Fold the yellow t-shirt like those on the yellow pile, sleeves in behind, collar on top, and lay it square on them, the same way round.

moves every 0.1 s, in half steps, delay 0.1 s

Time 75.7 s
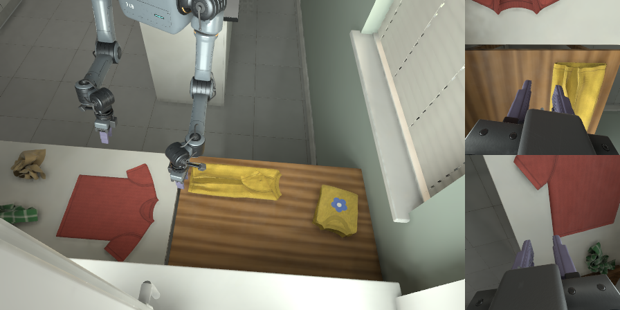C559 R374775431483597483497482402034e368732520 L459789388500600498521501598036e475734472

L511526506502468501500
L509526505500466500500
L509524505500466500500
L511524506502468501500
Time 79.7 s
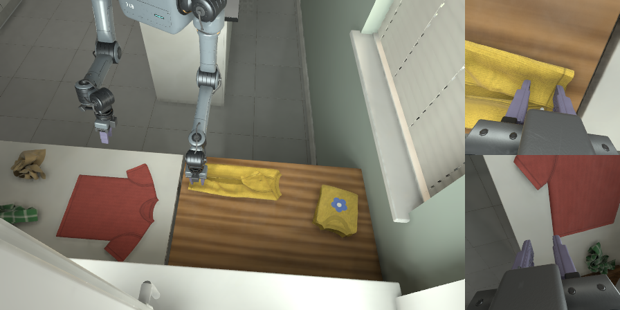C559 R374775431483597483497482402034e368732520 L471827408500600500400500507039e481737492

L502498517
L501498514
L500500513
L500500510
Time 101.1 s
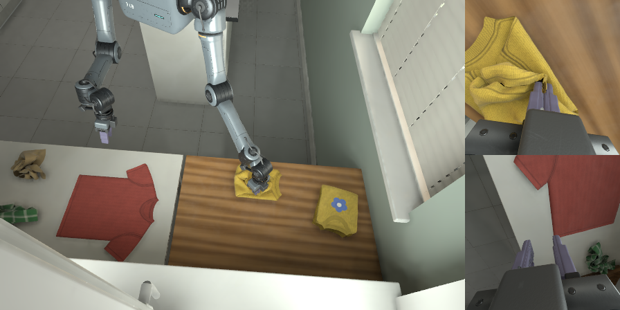C559 R374775431483597483497482402034e368732520 L540824397500600500425500433005e493731464

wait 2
L502498501500498500500
L504496501500496500500
L504492501500492500500
L506488499500490500500
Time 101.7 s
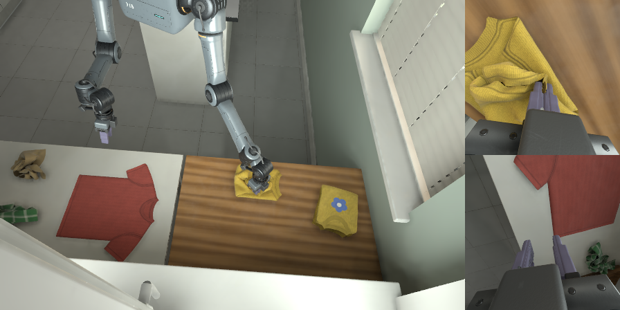C559 R374775431483597483497482402034e368732520 L540823397499600500426499432005e493731464

L508486499501488498500
L513484500501486498500
L514486499500486500500
L516490500500486500500
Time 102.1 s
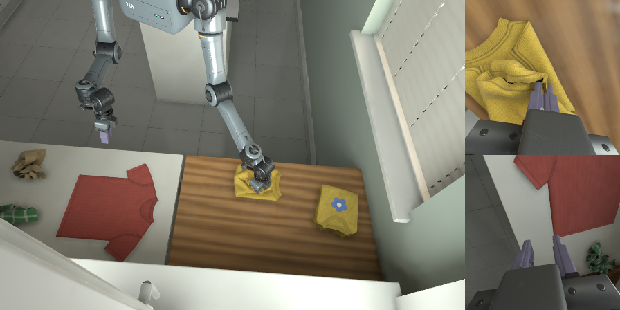C559 R374775431483597483497482402034e368732520 L542820397500600500433500426005e493731464

L517494498501484498500
L518496500501480498500
L520496501500478500500
L523496501500480500500
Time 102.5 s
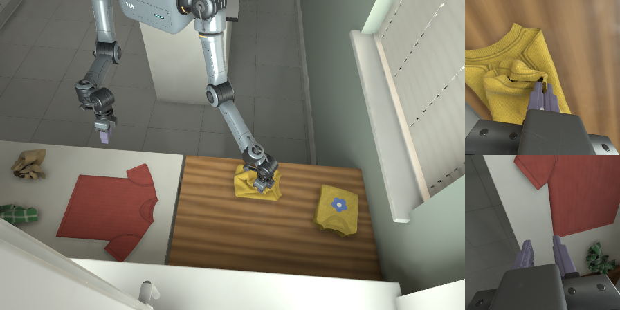C559 R374775431483597483497482402034e368732520 L546818397500600500443500418005e495730462

L524496502500480500500
L524496502500480500500
L527498502500480500500
L526498503500480500500
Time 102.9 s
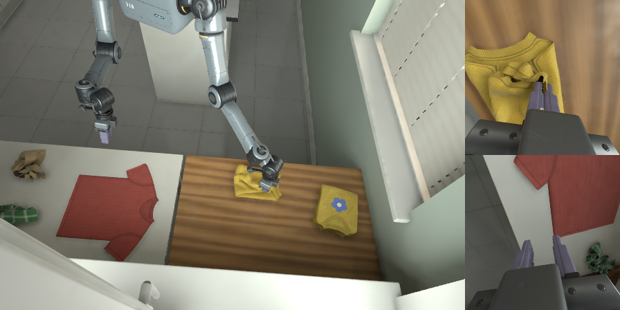C559 R374775431483597483497482402034e368732520 L551818397500600500456500410005e497729459

L524498502500480500500
L524500502500480500500
L523500501500482500500
L522500502500482500500
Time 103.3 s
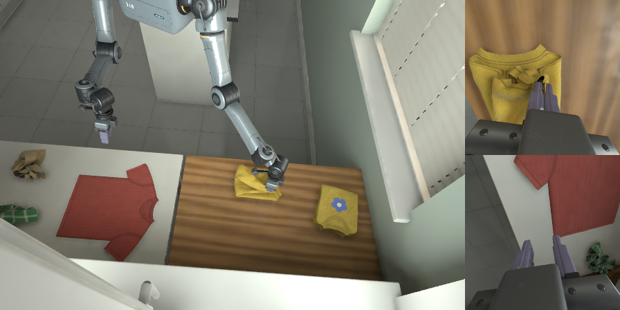C559 R374775431483597483497482402034e368732520 L556818398500600500470500405005e500726456

L520502501500484500500
L520506501501486498500
L520508501501488498500
L518508500500488500500
